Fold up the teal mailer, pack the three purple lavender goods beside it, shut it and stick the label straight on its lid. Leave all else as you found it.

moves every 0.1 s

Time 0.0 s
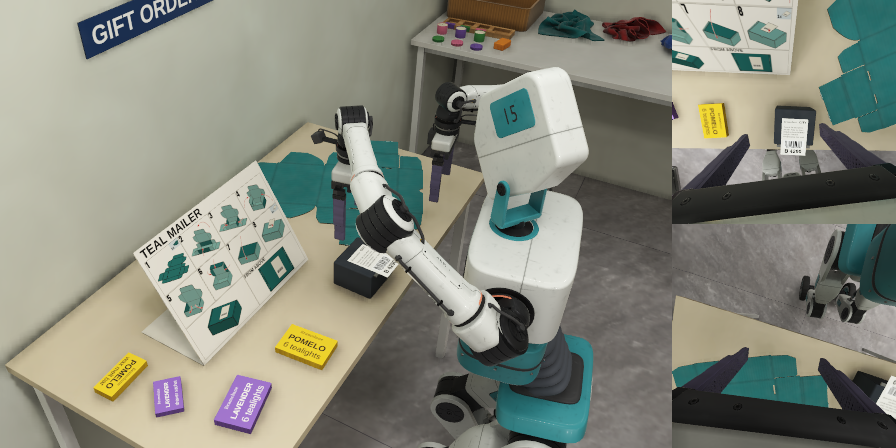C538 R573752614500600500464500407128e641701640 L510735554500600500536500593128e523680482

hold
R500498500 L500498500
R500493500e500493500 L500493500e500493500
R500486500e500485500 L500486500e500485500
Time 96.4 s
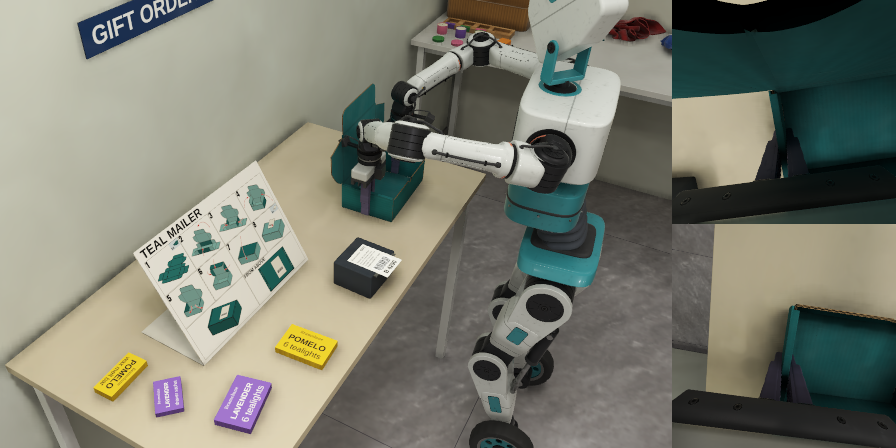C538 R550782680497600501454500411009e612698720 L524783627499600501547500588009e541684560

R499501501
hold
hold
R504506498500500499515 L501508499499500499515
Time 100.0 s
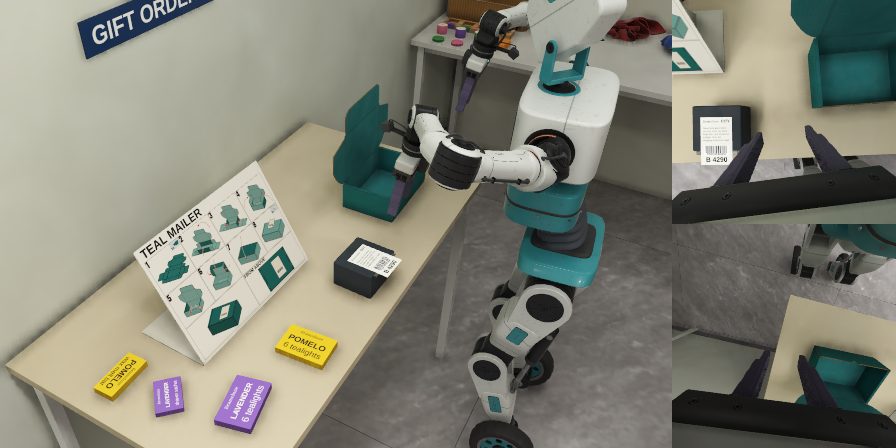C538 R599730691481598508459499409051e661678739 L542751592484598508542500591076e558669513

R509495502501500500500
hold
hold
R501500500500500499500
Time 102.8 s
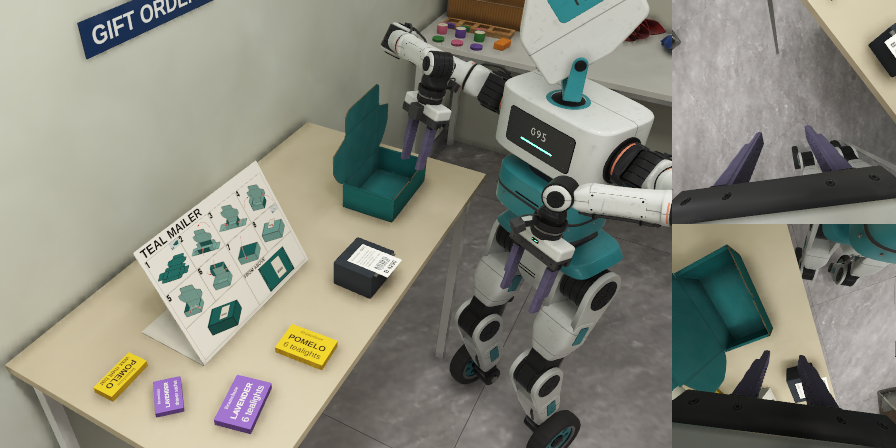C538 R552729605483598489555500416051e546678687 L605751503485598491446500584076e676669474

B500500575
B500500571
B500500566
B500500561
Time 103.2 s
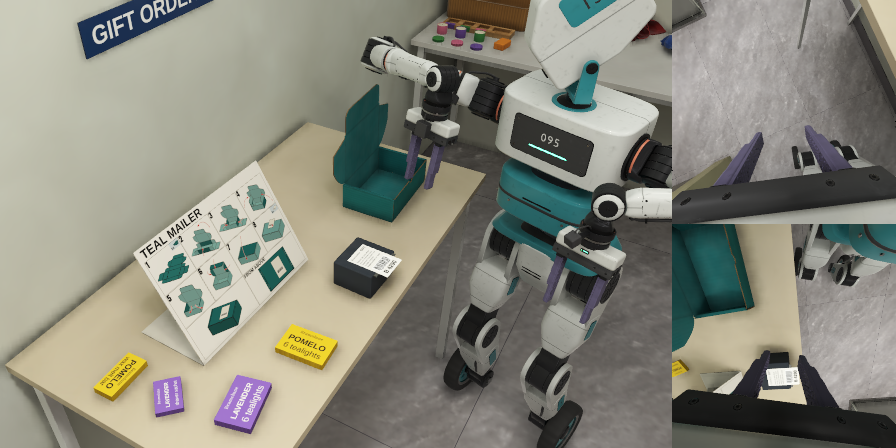C538 R553729586485598486569500428051e531678662 L625751496487598488431500572076e704669482

B500500556
B500500550
B500500544
B500500538
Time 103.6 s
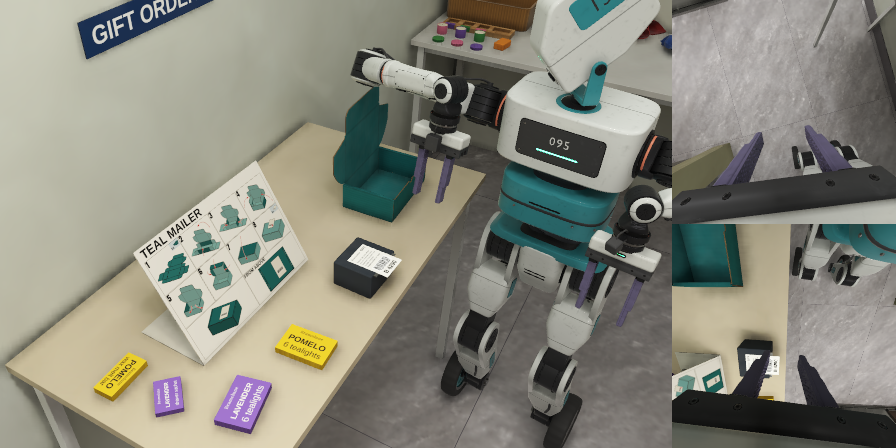C538 R558729569488598484581500441051e524678642 L644751493489598486420500560076e722669492

L499500500 B500500532
B500500524
R499500501 B500500517
L499500500 B500500510
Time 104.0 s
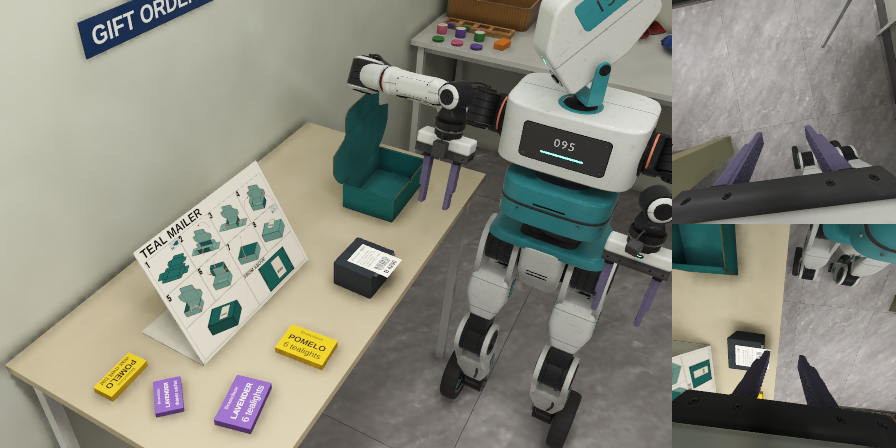C538 R560729563489598483584500446051e521678632 L651751492490598485416500554076e731669497

B501500503
B507500500
B516500499
B527500500
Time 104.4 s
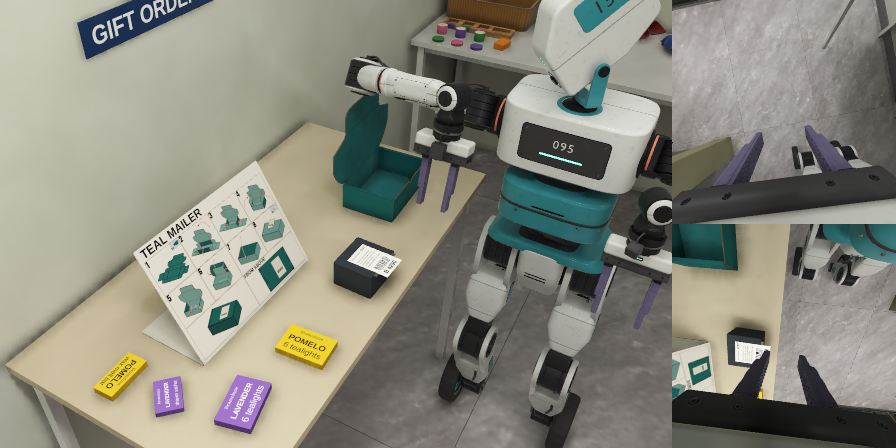C538 R558729560489598483585500447051e519678629 L649751489490598485416500554076e729669495

B536500500
B544500501
B551500501
B557500500
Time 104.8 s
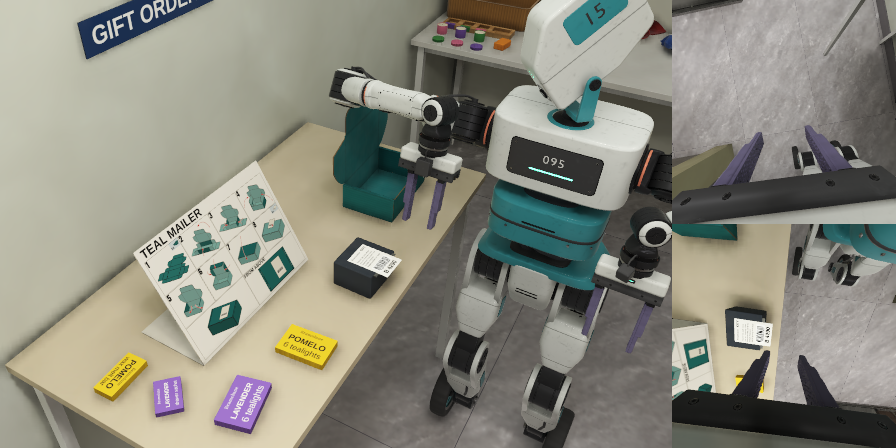C538 R549729545489598483585500447051e509678613 L640751474490598485416500554076e719669479

B561500500
B565500500
B567500500
B568500500
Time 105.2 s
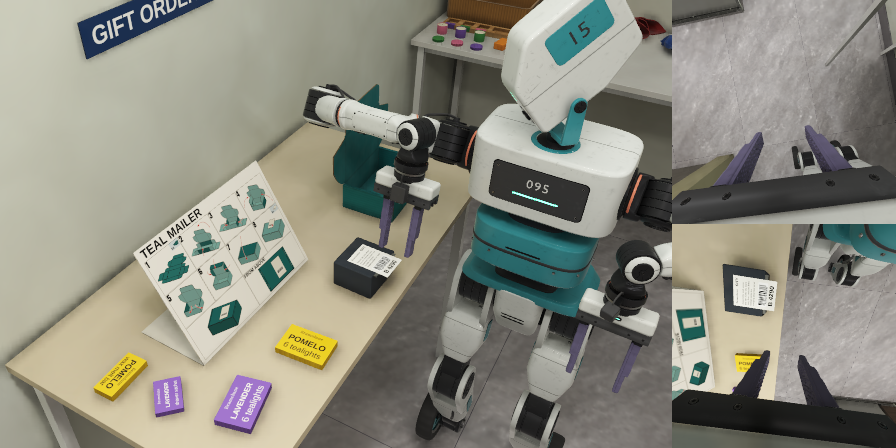C538 R532729518489598483585500447051e494678589 L623751447491598485416500554076e704669455

B567500501
B565500501
B561500500
B556500500
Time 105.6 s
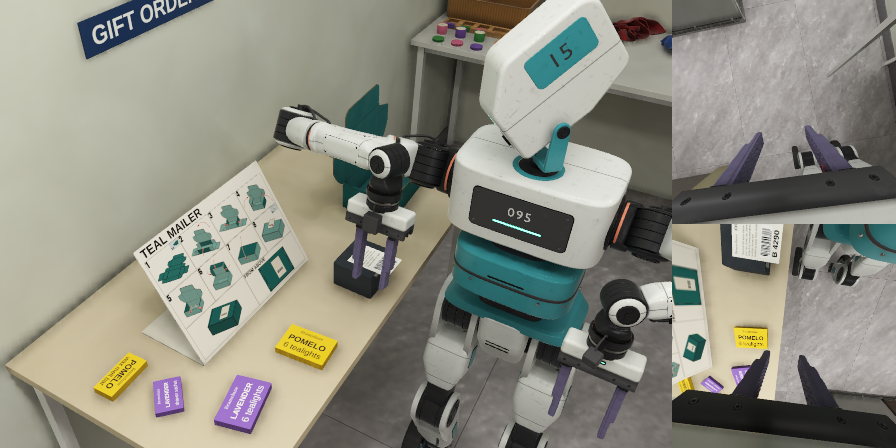C538 R517730493489598483585500447051e479678565 L608751423491599486416500554076e689669431

B550500500
B543500500
B535500500
B526500500
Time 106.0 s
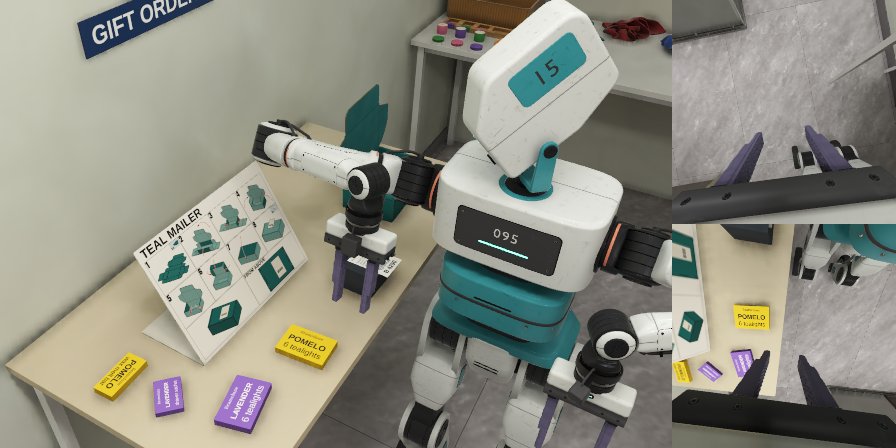C538 R507730478489598483585500447051e469678548 L598751408491599486416500554076e679669415

B516500500
B507500500
B502500495
B503500486
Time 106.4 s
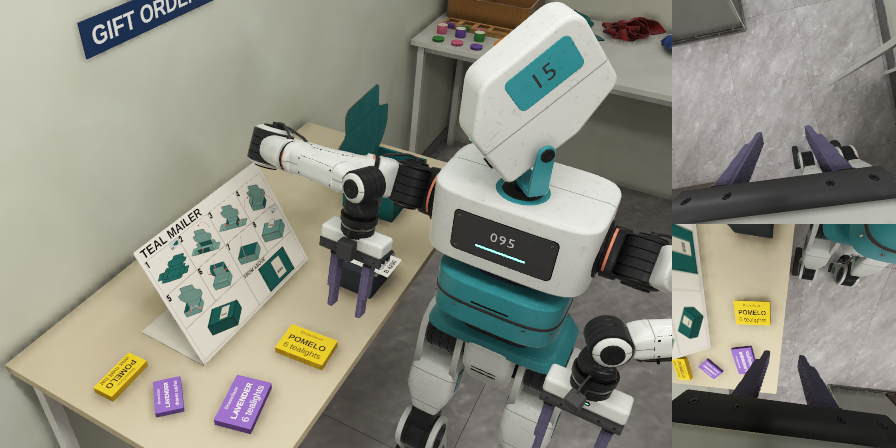C538 R506729477489598483584500446051e467678545 L596751405490598486416500554076e676669410

B507500476
B510500466
R499500500 L499500500 B513499456
L499500501 B515499447
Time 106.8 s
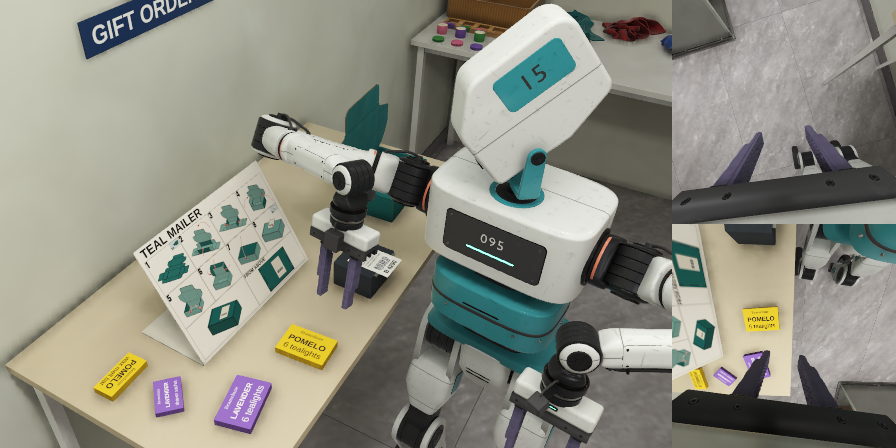C538 R499729484487598484577500437051e468678555 L580751403489598487423500564076e663669400

B517499439
B518499433
B519499429
R500500501 B520499425
